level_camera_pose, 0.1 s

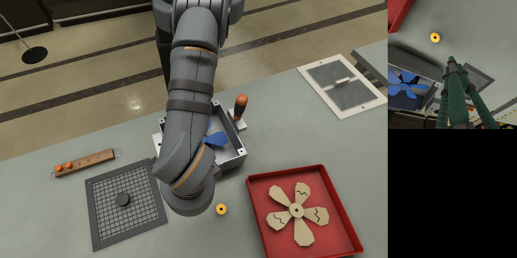R -28 591 114, 0 100 -1, 12 -1 -99, 22. Base. Camera 687, -4 86 50, 100 4 0
R493648278500600499512499401022 B500500500

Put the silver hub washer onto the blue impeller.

R494636286500600500515500401009
